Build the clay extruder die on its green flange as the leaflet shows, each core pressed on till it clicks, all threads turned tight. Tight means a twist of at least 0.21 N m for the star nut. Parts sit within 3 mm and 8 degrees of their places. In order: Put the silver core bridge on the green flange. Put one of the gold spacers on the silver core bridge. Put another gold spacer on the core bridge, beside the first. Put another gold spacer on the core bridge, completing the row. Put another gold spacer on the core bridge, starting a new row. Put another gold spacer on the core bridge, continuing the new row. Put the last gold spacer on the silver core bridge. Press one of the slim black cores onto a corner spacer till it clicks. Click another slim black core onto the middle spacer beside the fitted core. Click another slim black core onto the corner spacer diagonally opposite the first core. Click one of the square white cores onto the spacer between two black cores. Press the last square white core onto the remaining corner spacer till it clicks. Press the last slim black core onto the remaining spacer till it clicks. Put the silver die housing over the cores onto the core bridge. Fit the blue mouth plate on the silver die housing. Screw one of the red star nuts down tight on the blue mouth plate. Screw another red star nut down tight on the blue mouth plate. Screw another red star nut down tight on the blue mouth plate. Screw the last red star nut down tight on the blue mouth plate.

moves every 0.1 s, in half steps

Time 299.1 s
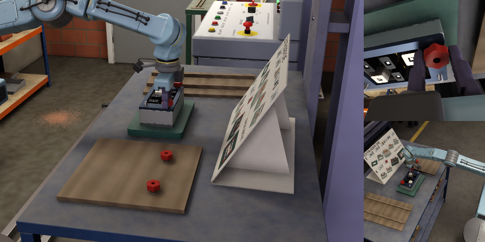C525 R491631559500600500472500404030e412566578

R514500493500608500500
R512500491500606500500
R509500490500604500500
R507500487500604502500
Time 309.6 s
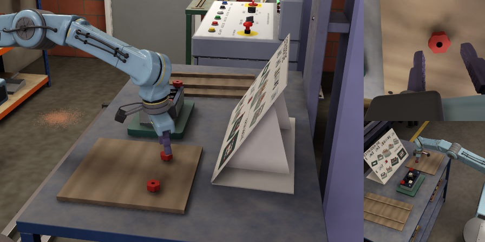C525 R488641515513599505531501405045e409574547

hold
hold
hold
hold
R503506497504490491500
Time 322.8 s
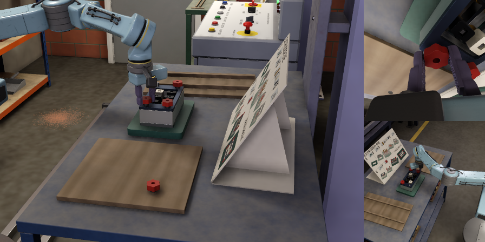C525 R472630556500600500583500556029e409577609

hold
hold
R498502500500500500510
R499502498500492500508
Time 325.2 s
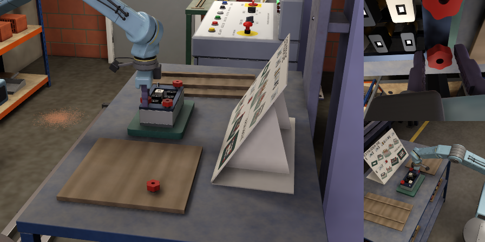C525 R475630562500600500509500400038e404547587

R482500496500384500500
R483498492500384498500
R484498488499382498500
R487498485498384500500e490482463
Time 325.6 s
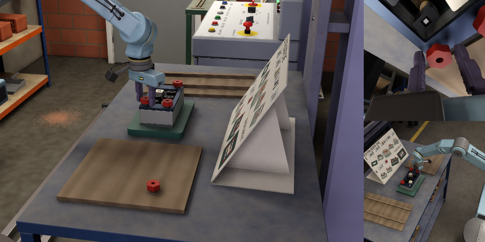C525 R471630560500600500583500444038e401540578

R493500484500386500500e495490462
R498500483500392500500
R501500488500428500500
R505500495500474500463
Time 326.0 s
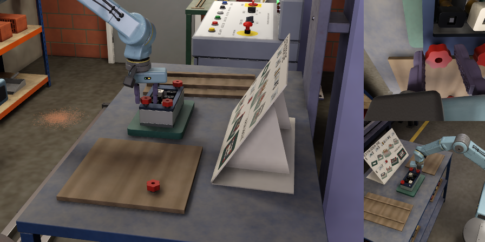C525 R471630558500600500600500505038e400539571

R505502505500532500500
R504502511500582500500
R505502514500606500500
R507502514500610500500
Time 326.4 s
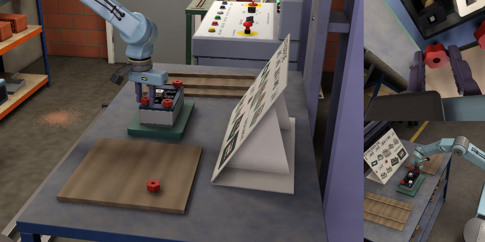C525 R472630560500600500586500448030e401540575

R509502512500612500500
R512502511500612500500e510522544
R513502507502610500500e511526542
R516502504502610500500
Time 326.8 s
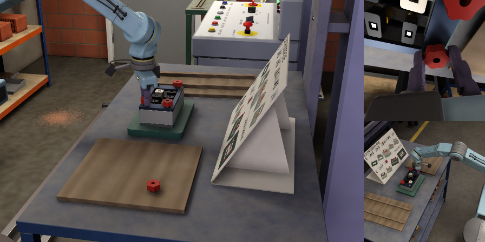C525 R474630561500600500520500402030e403544584

R516502502500610500500
R515502499500610500500
R514502495502610500500
R512502493502612500500
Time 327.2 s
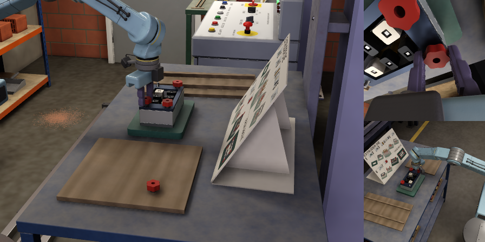C525 R477630561500600500441500419030e405550590

R511502490500610500500e511534521
R509502488500610500500e512534519
R505502487502612500500e511532515
R504502484502612500500
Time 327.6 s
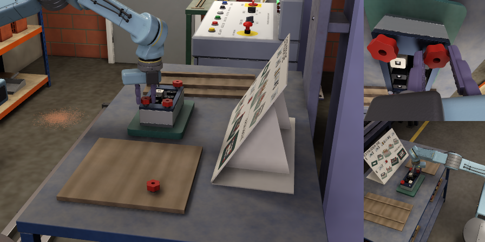C525 R479630558500600500400500490030e408557594

R499502485500610500500
R497502485500610500500
R493502486500612500500
R491502488500610500500e508530520
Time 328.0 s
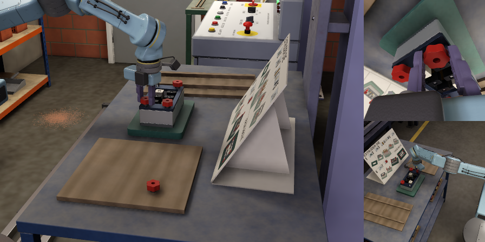C525 R478630555501600500426501567030e409562597

R488504491501610502500e503532523
R487504493501610502500e501528521
R485504494501612502500e501530523
R486504499502610500500
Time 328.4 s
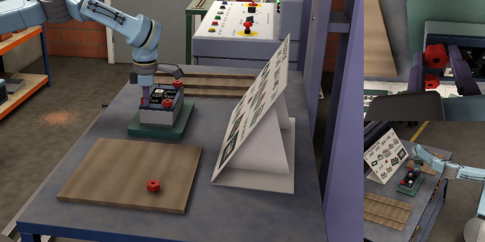C525 R475630554500600500499500600030e409568602

R485504503502610500500
R486504505502608500500
R491504504502572500500
R495504503502530500500
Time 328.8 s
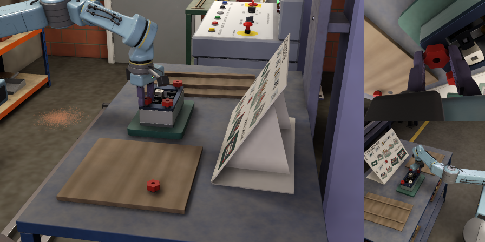C525 R473630555501600500558500581030e409573607

hold
hold
R498504500502498500510
R499504498502490500507
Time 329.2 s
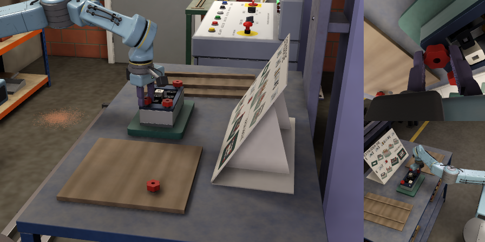C525 R473630555500600500558500581034e409574607

R504502493500450500500
R512498491500408500500e502478476
R515498495500388500500
R517500498500384500500
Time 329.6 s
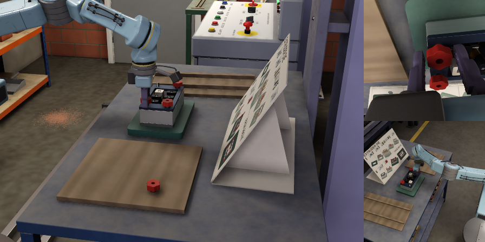C525 R475631553500600500495500600037e410570603

R518500504500384500500
R517500506500386500500
R516498512500384498500e499478479
R511498513500384498500e498480483
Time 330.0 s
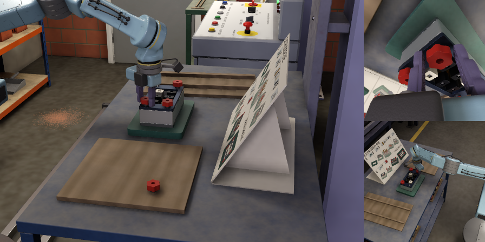C525 R479630555501600500420500560037e409564597

R508500516500384500500e495478485
R504500517500384500500e495476485
R500498518500386500500
R496500518500386500500
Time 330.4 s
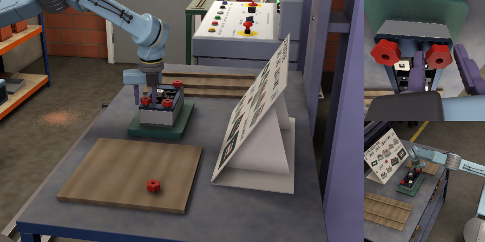C525 R479631559500600500403500478037e408558594

R494500517498386500500
R491500514498384500500
R487498513500384500500e488468489
R484498508500386500500
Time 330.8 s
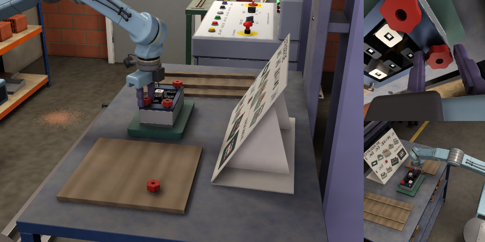C525 R477630562500600500455500411037e406551591

R482500506500384500500
R481500502500384500500
R482500496500386500500
R483500494500384498500
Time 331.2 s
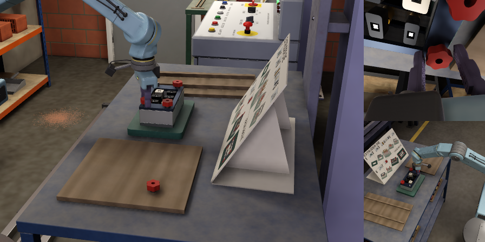C525 R473631562500600500539500408037e403544584

R485500492500384498500e487476466
R486498489500386500500
R491500486498386500500
R494500482500394498500
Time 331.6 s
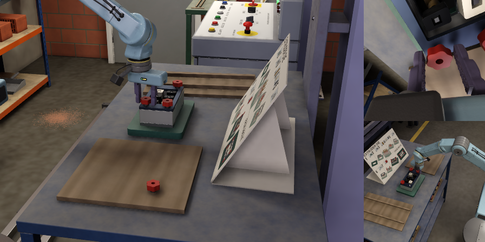C525 R471631559500600500595500470037e401540576

R501500488500432500500
R505498497500484500463
R506500508500544500500
R506500512500590500500
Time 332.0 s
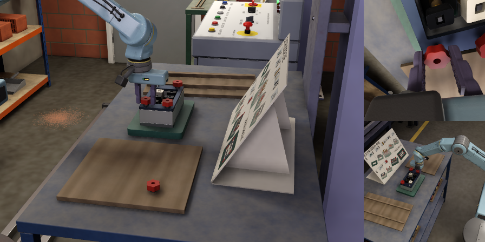C525 R471630559500600500594500467030e401540573

R507500512500608500500
R510502511500612500500e509516547
R510502509500612500500e512522546
R513502507500610500500e512524538
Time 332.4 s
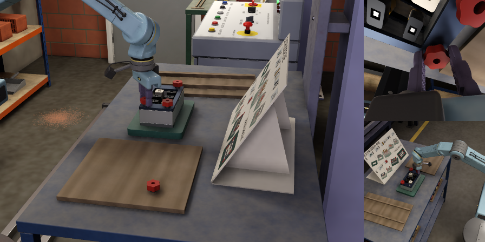C525 R474630561500600500539500408030e403543583

R514502503502610500500e513528534
R514502501502612500500
R513502497501612502500
R514502495502610500500
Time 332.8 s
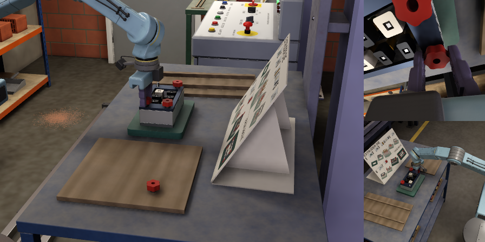C525 R477630561500600500457500410030e405549589

R512502493502610500500
R511502490502610500500
R507502489502610500500
R505502487502612500500e510534517
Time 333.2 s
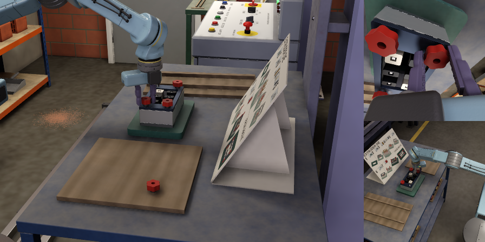C525 R479630559500600500404500471030e407555593

R501502486502612500500
R499502485500610500500
R497502487500610500500
R493502488502612500500
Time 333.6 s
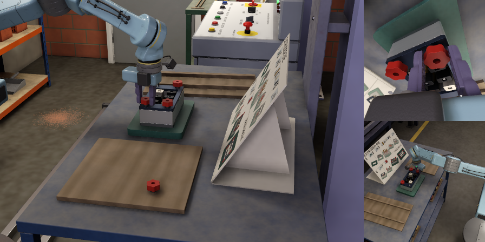C525 R478630556501600500414501552030e409561596

R490502489501612502500e504530519
R490502491501610502500
R487502495501610502500
R486502497501610502500
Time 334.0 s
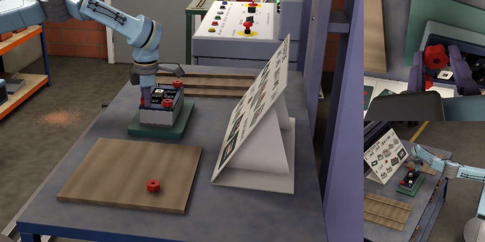C525 R476631554500600500481500598030e409567601

R486502499502612500500
R487502503502610500500e500536527
R486504505502610500500
R490504508502602500500
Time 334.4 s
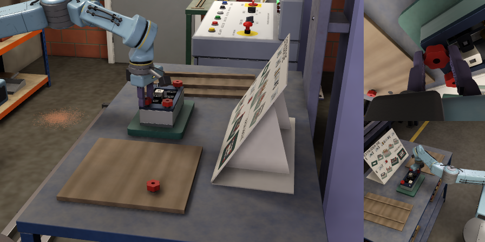C525 R473631555500600500559500580030e409574607

R495502505502564500500
R498502501500524500500
R500502500
hold
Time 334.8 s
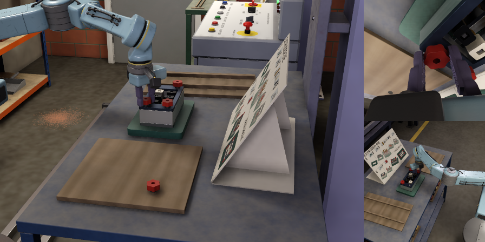C525 R472631555500600500574500567030e409576608

R500502500500498500510
R500502500500498500507
R499502498500492500500
R504502493500452500500
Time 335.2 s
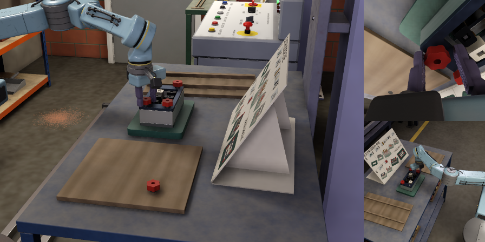C525 R472631555500600500569500572037e409576608

R509500488500408500500
R515498489500388500500e503468470
R517498496500384500500e503472470
R518500500500384500500e501474471
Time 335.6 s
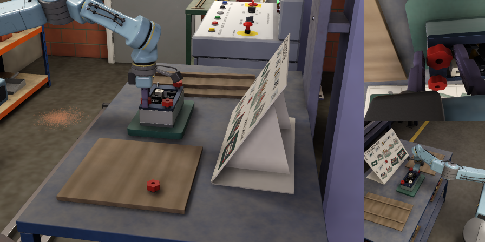C525 R475631553500600500493500600037e410570602

R518500504500386498500e500474473
R517498508500384498500e500474475
R514498511500386500500
R511500513500386500500
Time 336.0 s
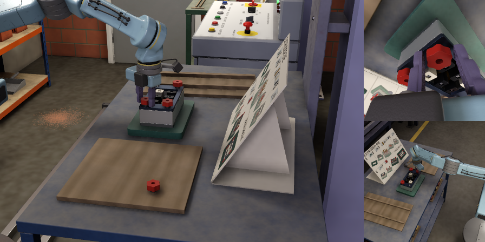C525 R479631555500600500419500559037e409564597

R508500516500384500500
R504500517500384500500
R502498519500386498500e494476492
R496498518500386498500
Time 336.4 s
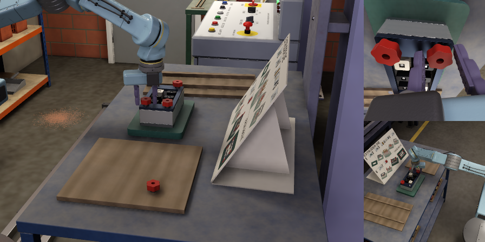C525 R480631559501600501403501475037e408558594

R492500517498386500500
R489500514498386500500
R487500513500384500500
R484500508500384500500
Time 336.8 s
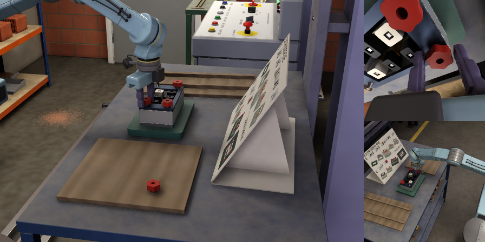C525 R477631562500600500457500410037e406551590

R483500504498386500500e488468481
R481500502498386500500e487470478
R482498498500386500500e486470472
R483498492500384500500
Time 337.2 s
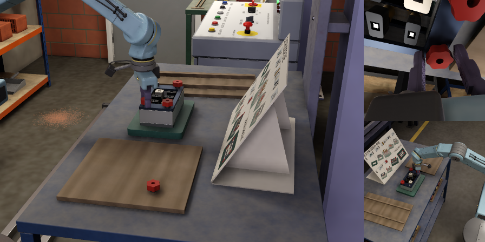C525 R473631562500600500541500409037e403544585

R486500491500384500500
R488500489500386500500
R491498486500394498500
R498500489500434498500
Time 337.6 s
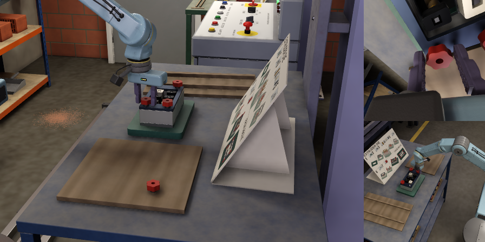C525 R471631559500600500594500466037e401540575

R505500495500484500463
R507502506500544500500
R506500510500590500500e507512541
R511500513500612500500
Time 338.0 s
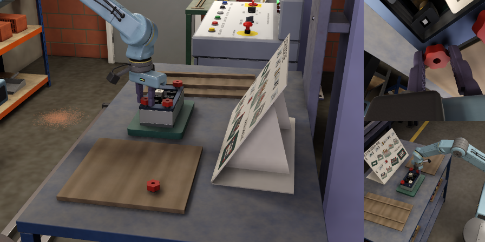C525 R472631560500600500573500432030e402541578

R512500511500614500500
R515500508502614500500
R516500504502614500500
R516500502502614500500
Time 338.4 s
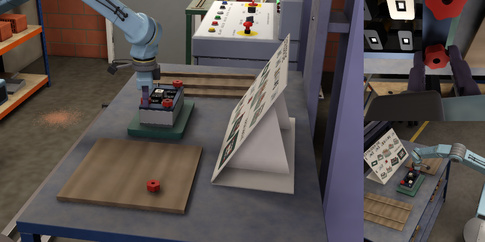C525 R475631561500600500497500400030e404546586

R515502497502612500500e513534532
R514502495502612500500
R512502491502614500500
R511502488502614500500
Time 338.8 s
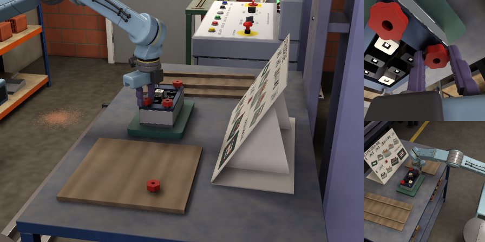C525 R478631560500600500423500437030e406553592

R509502488502612500500
R505502487502612500500
R502502484502614500500e508532516
R499502485502612500500
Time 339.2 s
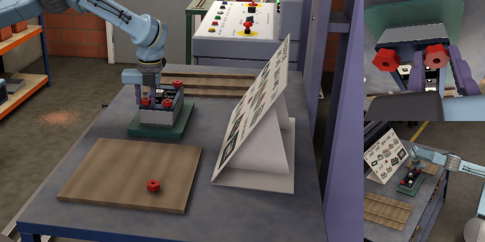C525 R479631557500600500401500517030e408559595

R495502485500612502500
R493502486500612502500
R490502489502612500500
R488502491502612500500e503530523
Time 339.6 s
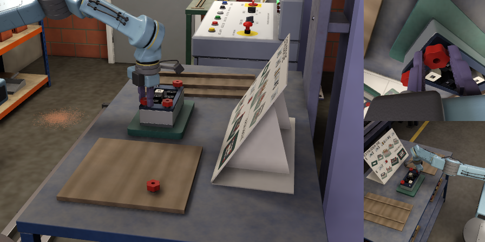C525 R477631555501600500447500585030e409564599

R485502494501612502500
R484502496501614502500
R485502501501606502500
R491502502500566500500
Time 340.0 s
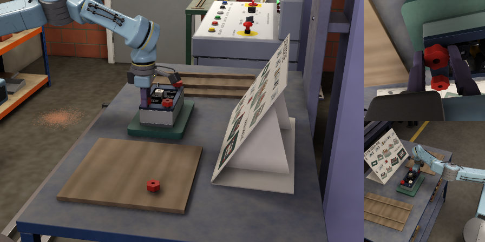C525 R474631554500600500521500598029e410570604

R496502501500526500500
hold
hold
R493502503500546502500
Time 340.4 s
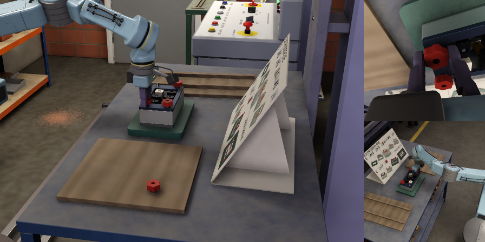C525 R474631554501600500529500596029e409571605

R488502506500590502500e501536521
R488502507500608500500
R491502510500602500500
R496502507502564500500
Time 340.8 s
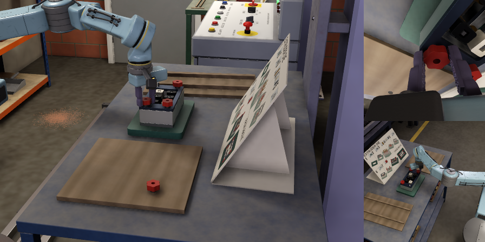C525 R472631556500600500585500553030e409578609

R499502504500524500500
R500502500500506500500
hold
R500502500502502500510
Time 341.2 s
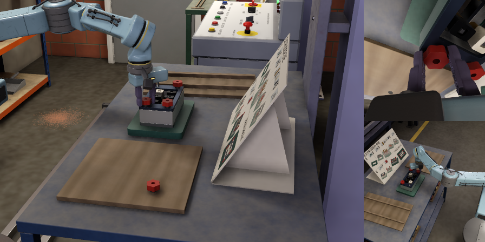C525 R472631556500600500586500550029e409579610

R500502500500502500506
R500502500500502500500
hold
R500500500
R498498500
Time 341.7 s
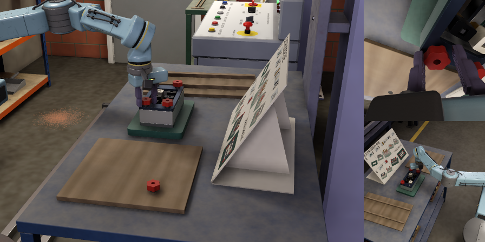C525 R472631556500600500587500549035e409579610

R498492500
R499476498
R501462488500496498500
R507468454498486491500
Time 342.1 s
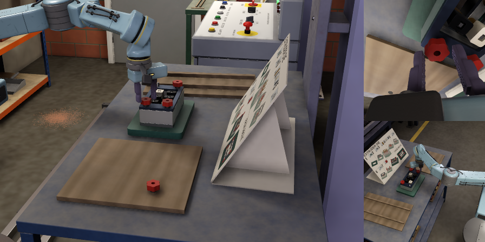C525 R471626555501600500586499550035e409575609

R513486419497476487500
R516506399495472485500e517502438
R517516393494470482500e515510436
R515522393492468482500e517512428
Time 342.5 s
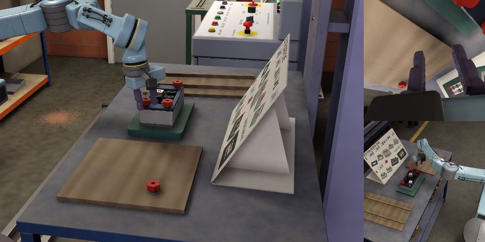C525 R474626535512599498574492567035e412575596

R515522391492468482500
R517524393490470481500
R517524393490470481510
R516522395488470481500
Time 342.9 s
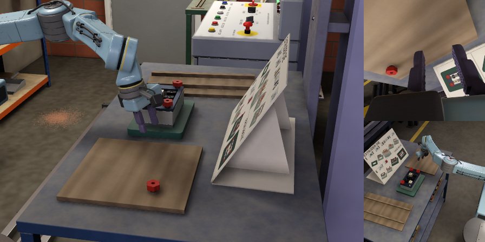C525 R478631512526597496555489583036e414577579

R515522393486470480500e502524412
R515522393486470482500
R517524393486470482500
R516522395486472482500
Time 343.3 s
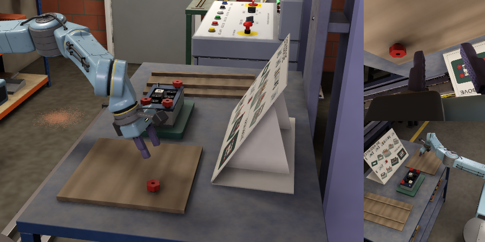C525 R481636488539592493534492594045e413582558

R515520401485474484500
R512516421487478487500
R507512442490484489500
R504506472
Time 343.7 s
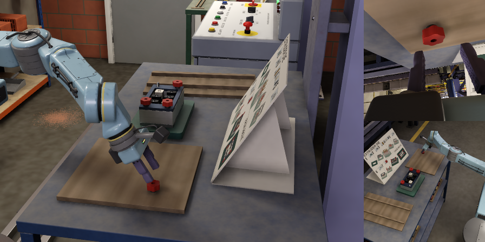C525 R483640471548587492518499598045e408587539

R502502490499498498500
R502500500
hold
hold
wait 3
